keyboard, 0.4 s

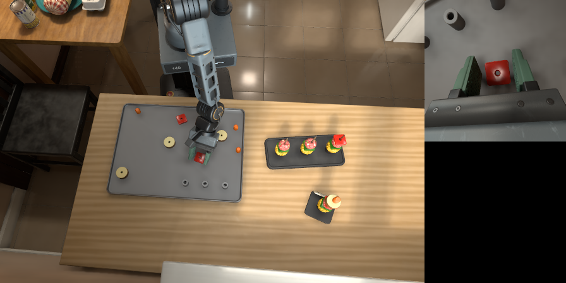R -84 995 312, -24 70 -67, -94 0 34, 47. Camera 1865, -3 94 35, 100 4 0

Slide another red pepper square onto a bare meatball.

> x19
